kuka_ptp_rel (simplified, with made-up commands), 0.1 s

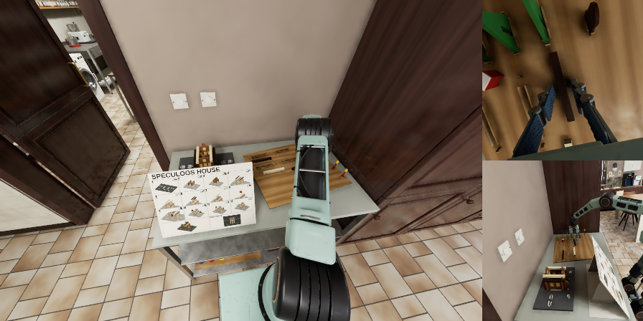R joints 23 69 -12 55 4 50 52, 620 -357 35, 3 -17 -99, -99 -16 0, 33. Torso joints 404. Base. Camera 1 122 743, 71 -11 -70, -16 -99 0

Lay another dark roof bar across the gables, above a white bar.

PTP_REL {A1 0.03, A2 -0.13, A3 0.02, A4 0.28, A5 0.00, A6 -0.15, A7 -0.05}
GRIP(8.2)
